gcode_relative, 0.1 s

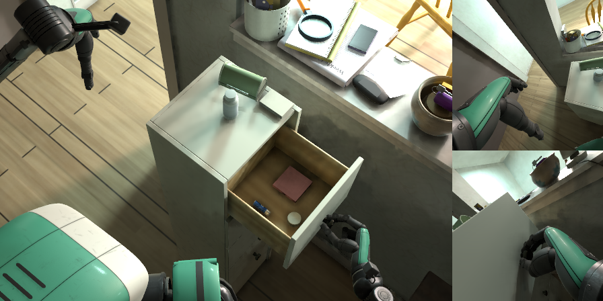R 257 -519 58, 68 69 -27, 71 -70 -1, 10, tips 16 32 123, 24 56 124, 5 58 125, -10 43 56, -22 41 51. L 430 -34 526, 0 0 -100, -100 0 0, 96, tips 15 12 123, 21 -106 124, 4 -106 125, -13 -107 122, -28 -104 102. Camera -207 -237 1274, 49 -3 -87, -8 -100 0

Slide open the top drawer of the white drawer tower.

T1 G91 G1 X-0.5 Y-0.5 Z0.0 A0.0 B0.0 C0.0 S0.4
T2 G91 G1 X-0.1 Y-0.3 Z0.0
